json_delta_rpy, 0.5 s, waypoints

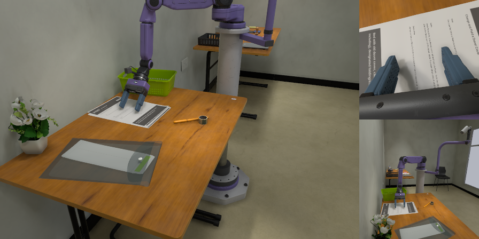R 554 88 23, 53 47 -70, 66 -75 0, 72. Camera 775 1186 526, -34 -82 -46, -92 39 0

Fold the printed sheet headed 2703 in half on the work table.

{"arm": {"position": {"x": 8.0, "y": -8.7, "z": -0.7}, "rotation": {"roll": 0.0, "pitch": 0.0, "yaw": 0.1}}}
